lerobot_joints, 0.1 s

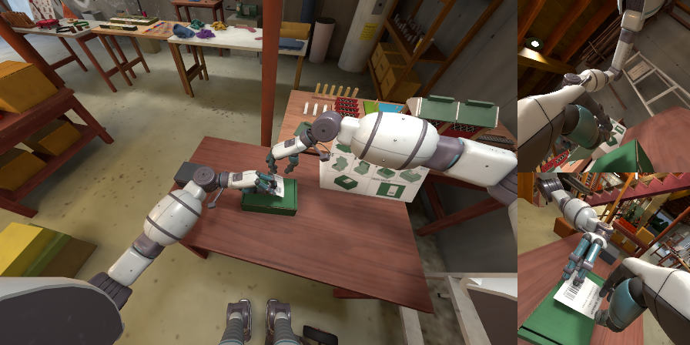R joints 75 53 -82 113 88 -49 -28, 550 -92 175, 1 1 -100, 15 99 1, 27, tips 22 34 153, 30 82 154, 6 82 155. L joints 19 29 -30 106 116 -58 -82, 462 -48 155, -2 -81 -59, 1 59 -81, 0, tips 21 -50 153, 35 -62 154, 6 -67 154. Torso joints 554. Base. Head 0 54. Camera 121 0 745, 59 0 -81, 0 -100 0
{"right_j1.pos": 74.6, "right_j2.pos": 53.2, "right_j3.pos": -82.5, "right_j4.pos": 113.0, "right_j5.pos": 87.6, "right_j6.pos": -49.5, "right_j7.pos": -28.5, "right_grip.pos": 23, "right_thumb_x.pos": 21.5, "right_thumb_y.pos": 34.0, "right_thumb_z.pos": 152.9, "right_index_x.pos": 29.8, "right_index_y.pos": 81.9, "right_index_z.pos": 154.2, "right_middle_x.pos": 6.0, "right_middle_y.pos": 81.9, "right_middle_z.pos": 154.9, "left_j1.pos": 18.6, "left_j2.pos": 29.0, "left_j3.pos": -29.7, "left_j4.pos": 105.5, "left_j5.pos": 115.9, "left_j6.pos": -57.7, "left_j7.pos": -82.0, "left_grip.pos": 0, "left_thumb_x.pos": 21.1, "left_thumb_y.pos": -50.2, "left_thumb_z.pos": 152.8, "left_index_x.pos": 34.7, "left_index_y.pos": -62.5, "left_index_z.pos": 154.1, "left_middle_x.pos": 6.0, "left_middle_y.pos": -66.7, "left_middle_z.pos": 154.4, "t1.pos": 554.2, "forward.pos": 0.0, "left.pos": 0.0, "turn_left.pos": 0.0, "pan.pos": 0.0, "tilt.pos": 54.0}

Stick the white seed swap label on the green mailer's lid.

{"right_j1.pos": 74.6, "right_j2.pos": 53.1, "right_j3.pos": -82.5, "right_j4.pos": 112.9, "right_j5.pos": 87.6, "right_j6.pos": -49.4, "right_j7.pos": -28.4, "right_grip.pos": 24, "right_thumb_x.pos": 21.8, "right_thumb_y.pos": 33.8, "right_thumb_z.pos": 152.9, "right_index_x.pos": 29.8, "right_index_y.pos": 82.1, "right_index_z.pos": 154.2, "right_middle_x.pos": 6.0, "right_middle_y.pos": 81.9, "right_middle_z.pos": 154.9, "left_j1.pos": 18.2, "left_j2.pos": 27.1, "left_j3.pos": -30.9, "left_j4.pos": 104.0, "left_j5.pos": 114.7, "left_j6.pos": -57.1, "left_j7.pos": -83.5, "left_grip.pos": 0, "left_thumb_x.pos": 25.6, "left_thumb_y.pos": -76.0, "left_thumb_z.pos": 142.4, "left_index_x.pos": 29.2, "left_index_y.pos": -45.8, "left_index_z.pos": 146.4, "left_middle_x.pos": 6.6, "left_middle_y.pos": -56.9, "left_middle_z.pos": 149.7, "t1.pos": 554.7, "forward.pos": 0.0, "left.pos": 0.0, "turn_left.pos": 0.0, "pan.pos": 0.0, "tilt.pos": 54.0}
